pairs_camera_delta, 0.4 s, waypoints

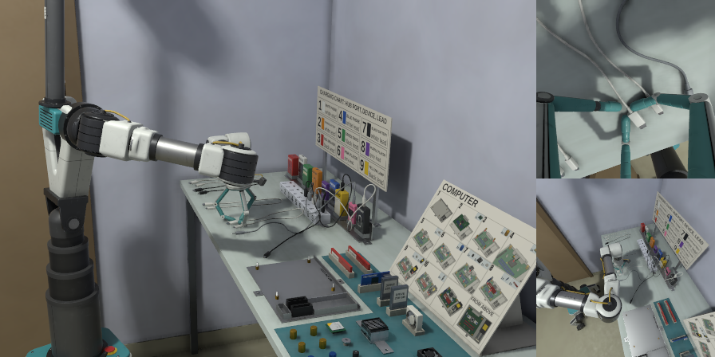R -100 167 2114, -1 95 31, -61 24 -75, 17, tips 0 -14 167, 13 8 167, -13 8 167. Base. Camera 796, 1 -95 -31

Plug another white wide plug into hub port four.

position x=-1 y=+1 z=+0 rotation rx=+0.1 ry=+0.0 rz=+0.1 grip=-7 thumb thumb_x=+0 thumb_y=+8 thumb_z=+0 index index_x=-1 index_y=-1 index_z=+0 middle middle_x=+1 middle_y=+0 middle_z=+0 | base forward=+0 left=+0 turn_left=+0.0
